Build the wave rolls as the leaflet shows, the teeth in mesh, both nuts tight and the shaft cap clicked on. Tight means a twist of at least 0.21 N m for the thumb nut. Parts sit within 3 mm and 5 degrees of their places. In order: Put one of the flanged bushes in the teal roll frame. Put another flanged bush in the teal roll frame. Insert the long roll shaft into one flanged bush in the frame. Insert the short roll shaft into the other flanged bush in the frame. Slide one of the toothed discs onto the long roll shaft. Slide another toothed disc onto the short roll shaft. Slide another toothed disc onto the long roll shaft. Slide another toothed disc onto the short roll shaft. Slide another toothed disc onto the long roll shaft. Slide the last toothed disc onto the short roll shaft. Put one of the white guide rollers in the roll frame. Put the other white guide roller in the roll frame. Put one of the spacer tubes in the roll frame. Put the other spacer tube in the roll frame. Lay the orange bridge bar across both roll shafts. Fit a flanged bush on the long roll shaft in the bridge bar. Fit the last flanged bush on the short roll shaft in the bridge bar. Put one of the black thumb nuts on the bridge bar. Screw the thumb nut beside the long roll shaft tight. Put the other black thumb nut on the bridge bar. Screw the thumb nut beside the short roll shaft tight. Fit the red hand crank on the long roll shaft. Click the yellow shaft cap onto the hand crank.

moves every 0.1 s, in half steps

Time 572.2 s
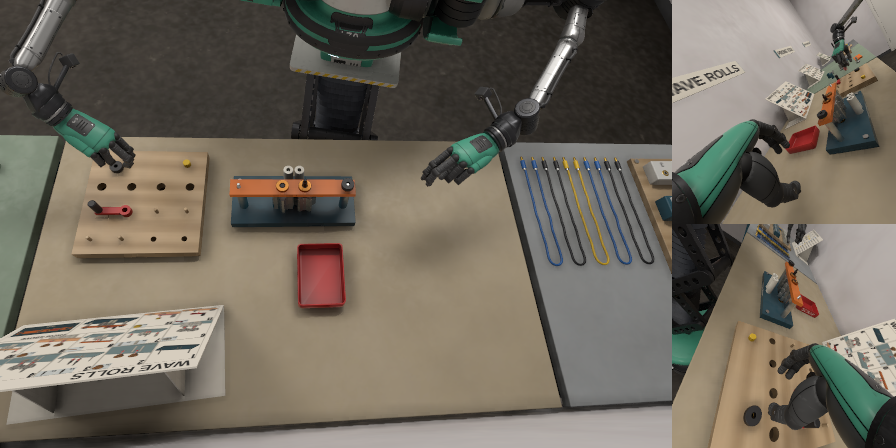C566 R392706373500600499593500462044t515517624i524576626m506576625r490540566l479539559e399638453 L578690358458587473573550547050t515486624i524421626m506421626r490459566l478461559e654637452

R458542521500492502500
R480536509
R493522504
hold
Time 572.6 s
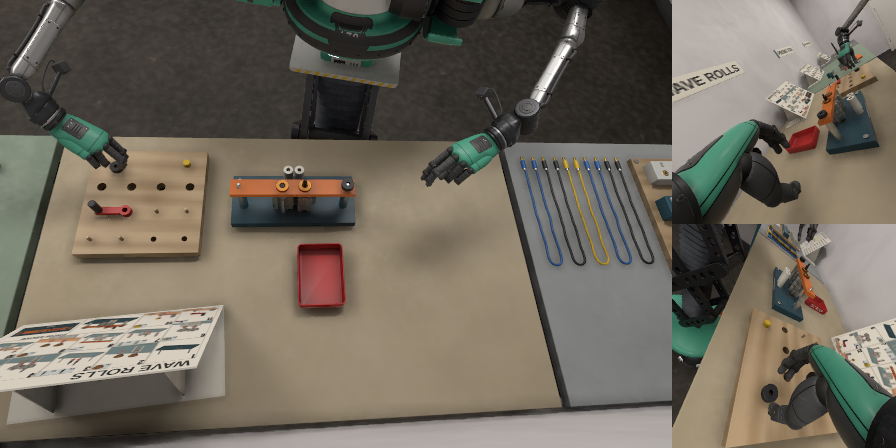C566 R386714376500600499594500466044t515517624i524576626m506576625r490540566l479539559e399642451 L578690358458587473573550547050t515486624i524421626m506421626r490459566l478461559e654637452

hold
hold
hold
R500508498
R500520498
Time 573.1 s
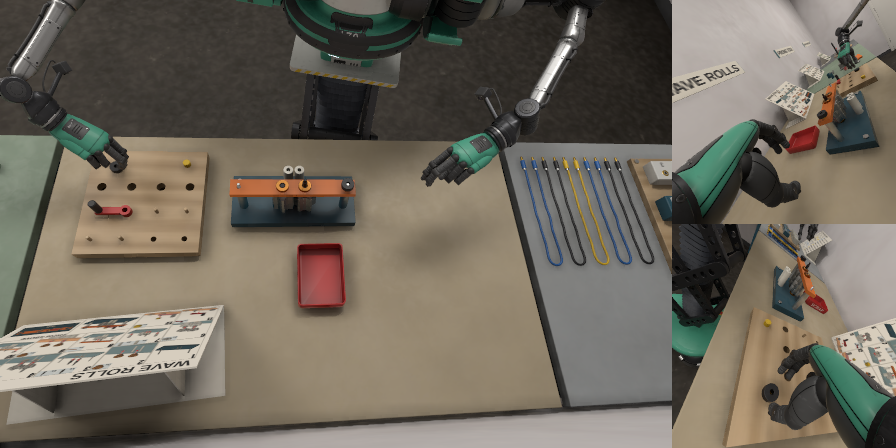C566 R385714376499600499594500465044t515517624i524576626m506576625r490540566l479539559e399642451 L578690358458587473573550547050t515486624i524421626m506421626r490459566l478461559e654637451

R500530498
R498532500
R500528500
R500520500
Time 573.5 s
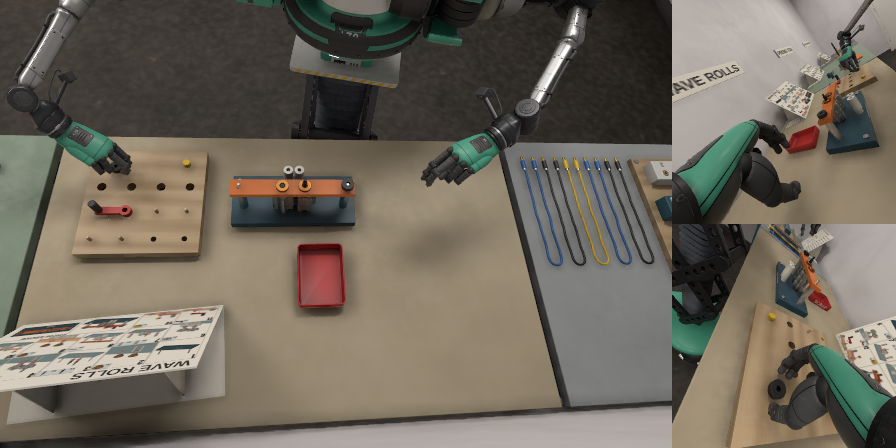C566 R385721376500600500594500466044t515517624i524576626m506576625r490540566l479539559e399645449 L578690358458587473573550547050t515486624i524421626m506421626r490459566l478461559e654637451

R500510500
hold
hold
R500500500t500503500i500497500m500497500
Rt500506500i500494500m500495500
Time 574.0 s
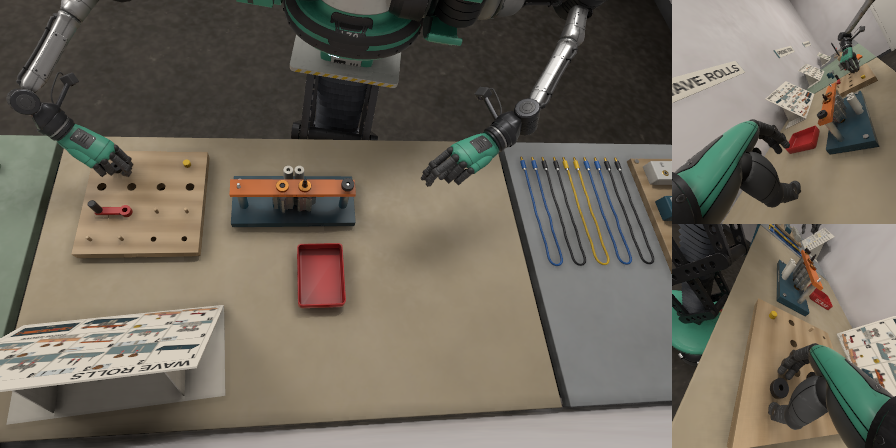C566 R385722376499600500594500465041t515519624i524575626m506575625r490540566l479539559e399646448 L578690358458587473573550547050t515486624i524421626m506421626r490459566l478461559e654637451

Rm500495500
Rt500505500i500494500m500495500
Rt500504500i500494500m500495500
Rt500504500i500494500m500495500
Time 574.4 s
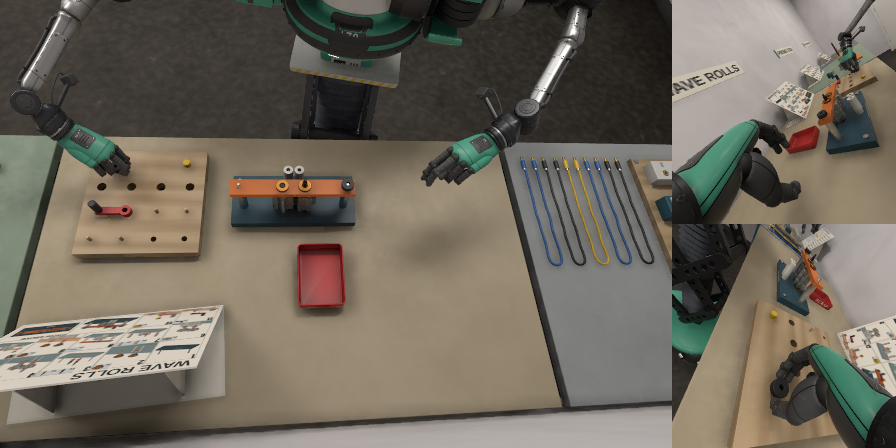C566 R385722376499600500594500465028t515525624i524567626m506568625r490540566l479539559e399646448 L578690358458587473573550547050t515486624i524421626m506421626r490459566l478461559e654637451

R500500500t500504500i500494500m500495500
Rt500501500i500496500m500495500
Ri500498500m500499500
Rt501507499i499496499m500498499
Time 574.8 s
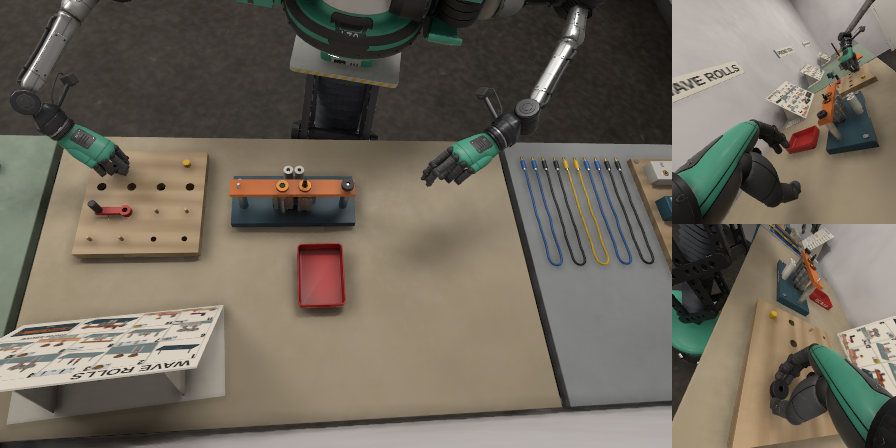C566 R385722376499600500594500466025t515524625i524564626m506565626r490540566l479539559e399646448 L578690358458587473573550547050t515486624i524421626m506421626r490459566l478461559e654637451

Rt501514497i499494498m500496498r500500497l500500497
Rt502517495i499493497m500494497l501500497
Rr500500497
Rt502516496i498491498m500492498r500500497l501501498
